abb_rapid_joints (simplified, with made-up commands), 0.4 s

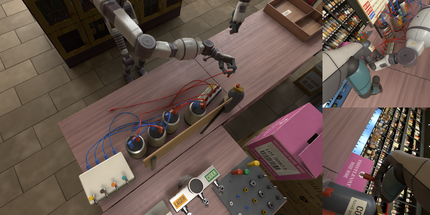R joints 107 -3 -100 69 -13 -59 22, 943 272 167, 92 -38 -13, 39 92 9, 0, tips 25 48 133, 28 65 135, 9 55 79. L joints 146 70 -109 98 110 -59 -17, 738 385 323, 0 0 -100, -75 66 0, 11, tips 24 -36 133, 26 -80 135, 9 -55 93. Torso joints 416. Base. Camera 1218 -566 1184, -31 27 -91, 58 81 4
T_ROB_R: MoveAbsJ [107.1,-2.6,-100.4,69.1,-12.6,-59.3,22.4], v10, fine, tool0;
T_ROB_R: g_MoveTo 0.0;
T_ROB_R: Set_thumb [25.0,48.5,133.1];
T_ROB_R: Set_index [27.9,65.0,134.7];
T_ROB_R: Set_middle [9.0,55.5,78.8];
T_ROB_L: MoveAbsJ [146.5,69.5,-109.3,98.0,110.0,-59.4,-16.5], v10, fine, tool0;
T_ROB_L: g_MoveTo 10.6;
T_ROB_L: Set_thumb [24.2,-36.2,133.4];
T_ROB_L: Set_index [26.0,-79.8,135.0];
T_ROB_L: Set_middle [8.7,-54.6,92.9];
Set_torso [415.6];
Set_base [0.0,0.0,0.0];

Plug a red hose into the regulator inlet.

T_ROB_R: MoveAbsJ [105.1,0.0,-97.6,70.6,-13.9,-58.1,18.9], v60, fine, tool0;
T_ROB_R: g_MoveTo 0.5;
T_ROB_R: Set_thumb [27.0,67.1,122.2];
T_ROB_R: Set_index [31.8,48.5,123.9];
T_ROB_R: Set_middle [9.0,55.2,78.7];
T_ROB_L: g_MoveTo 10.5;
T_ROB_L: Set_thumb [24.4,-36.0,132.9];
T_ROB_L: Set_index [25.9,-79.7,135.0];
T_ROB_L: Set_middle [8.0,-54.6,92.4];
